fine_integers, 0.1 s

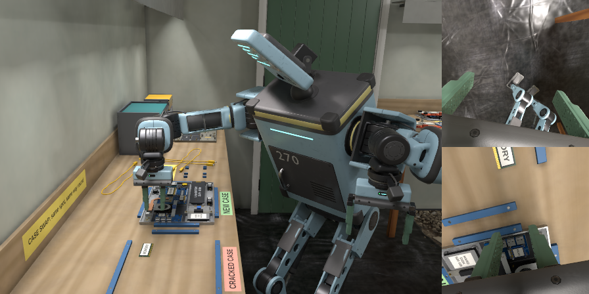R 560 -196 81, -1 0 -100, 75 -66 0, 37. L 334 389 153, 0 0 -100, 47 -88 0, 110. Base. Camera 1143 752 591, -64 -71 -28, -75 66 1
56049,-19602,8061,-28603,-12976,96,3700,33360,38902,15277,-30440,-7568,-11,11000,0,0,0

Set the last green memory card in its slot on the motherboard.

59790,-15887,7561,-28687,-12851,-39,3700,33359,38914,15264,-30452,-7572,-9,11000,7,5,3
